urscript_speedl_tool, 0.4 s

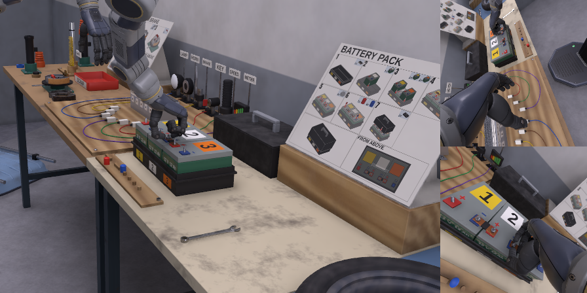R -110 432 1286, 0 100 0, 84 0 54, 6, tips 17 32 106, 18 62 108, 6 43 72, -10 40 63, -22 40 58. L -394 283 1646, -19 97 18, -69 -26 67, 85, tips 15 3 124, 21 -97 125, 4 -97 125, -12 -98 122, -27 -94 107. Base. Camera 534, 2 32 95, 100 -6 0

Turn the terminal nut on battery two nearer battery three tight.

speedl(in_tool([-0.001, 0.001, -0.001, 0.00, 0.00, 0.00]), a=5) # right
rq_move(254) # right
set_thumb([0.000, 0.011, 0.000]) # right
set_index([0.003, -0.011, 0.000]) # right
set_middle([0.000, -0.001, 0.004]) # right
set_ring([0.000, 0.001, 0.003]) # right
set_little([0.002, -0.003, 0.001]) # right
speedl(in_tool([-0.001, 0.001, 0.001, 0.00, 0.00, 0.00]), a=5) # left
rq_move(29) # left
set_thumb([0.000, 0.000, 0.000]) # left
set_index([0.000, 0.000, 0.000]) # left
set_middle([0.000, 0.000, 0.000]) # left
set_ring([0.000, 0.000, 0.000]) # left
set_little([0.000, 0.000, 0.000]) # left
set_base([0.000, 0.000, 0.000])
